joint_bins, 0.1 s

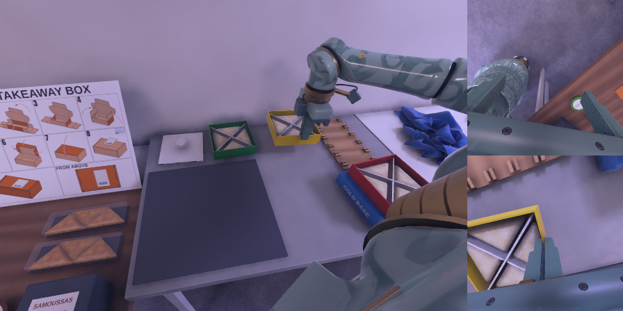R joints 117 93 -108 109 -125 104 108, 398 -507 84, 2 -1 -100, -82 58 -2, 2. L joints 127 108 -98 138 147 -135 -9, 285 429 155, -1 -1 -100, 100 0 -1, 110. Torso joints 236. Base. Head -40 46. Camera 173 -52 472, 54 -45 -71, -64 -77 0

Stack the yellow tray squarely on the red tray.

128 132 131 132 126 133 125 1 128 128 128 128 128 128 128 255 128 128 128 128 128 128
